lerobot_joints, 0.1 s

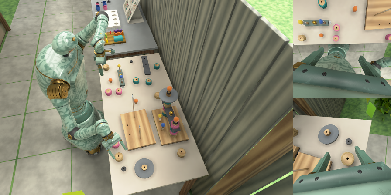R joints 22 27 21 117 45 -119 73, 495 -526 103, 47 -46 -75, -74 -67 -5, 78. L joints 145 12 -94 106 164 -103 122, 349 -10 349, 0 0 -100, 0 -100 0, 110. Torso joints 235. Base. Camera 686 -1022 1309, -2 62 -79, 100 3 0
{"right_j1.pos": 21.5, "right_j2.pos": 26.8, "right_j3.pos": 20.7, "right_j4.pos": 116.7, "right_j5.pos": 44.9, "right_j6.pos": -118.7, "right_j7.pos": 72.5, "right_grip.pos": 71, "left_j1.pos": 145.3, "left_j2.pos": 12.1, "left_j3.pos": -93.7, "left_j4.pos": 105.5, "left_j5.pos": 164.0, "left_j6.pos": -102.7, "left_j7.pos": 122.2, "left_grip.pos": 100, "t1.pos": 235.1, "forward.pos": 0.0, "left.pos": 0.0, "turn_left.pos": 0.0}

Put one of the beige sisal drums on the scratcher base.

{"right_j1.pos": 21.0, "right_j2.pos": 26.4, "right_j3.pos": 20.4, "right_j4.pos": 117.3, "right_j5.pos": 45.8, "right_j6.pos": -122.0, "right_j7.pos": 72.1, "right_grip.pos": 71, "left_j1.pos": 145.3, "left_j2.pos": 12.1, "left_j3.pos": -93.7, "left_j4.pos": 105.5, "left_j5.pos": 164.0, "left_j6.pos": -102.7, "left_j7.pos": 122.2, "left_grip.pos": 100, "t1.pos": 235.0, "forward.pos": 0.0, "left.pos": -0.1, "turn_left.pos": 0.0}
